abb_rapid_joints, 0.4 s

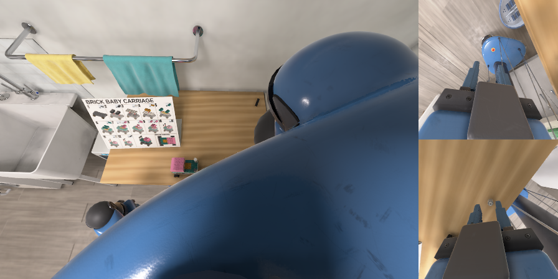R joints -25 -52 140 -9 -91 115, 129 -231 65, 1 -17 -99, -100 1 -1, 33. L joints 6 -26 135 0 -109 -6, 265 234 91, 0 0 -100, 0 -100 0, 40. Torso joints 831. Base. Head -38 66. Camera 76 -37 825, 32 -25 -91, -62 -78 0
T_ROB_R: MoveAbsJ [-24.8,-52.0,139.8,-8.9,-91.5,115.2], vmax, fine, tool0;
T_ROB_R: g_MoveTo 33.5;
T_ROB_L: MoveAbsJ [5.6,-26.2,135.3,0.0,-109.1,-5.5], vmax, fine, tool0;
T_ROB_L: g_MoveTo 40.4;
Set_torso [830.9];
Set_base [0.0,0.0,0.0];
Set_head [-38.4,65.9];

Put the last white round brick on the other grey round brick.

T_ROB_R: MoveAbsJ [-24.3,-52.5,137.5,-8.6,-89.5,119.5], vmax, fine, tool0;
Set_base [-0.1,0.0,0.0];
